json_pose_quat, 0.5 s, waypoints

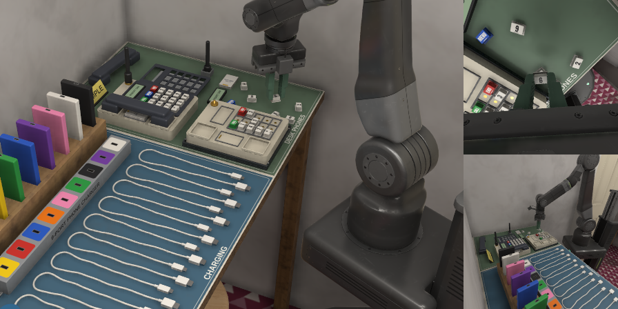R 431 -74 62, 0 0 -100, -44 -90 0, 18. Base. Camera -466 1027 1013, 53 -57 -63, -71 -70 3
{"arm": {"position": [0.431, -0.074, 0.062], "rotation": [0.001, 0.974, -0.227, 0.000], "gripper": 0.018}, "base": [0.000, 0.000, 0.000]}

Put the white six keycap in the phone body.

{"arm": {"position": [0.418, -0.009, 0.072], "rotation": [0.003, 0.987, 0.160, 0.002], "gripper": 0.015}, "base": [0.001, -0.001, 0.000]}
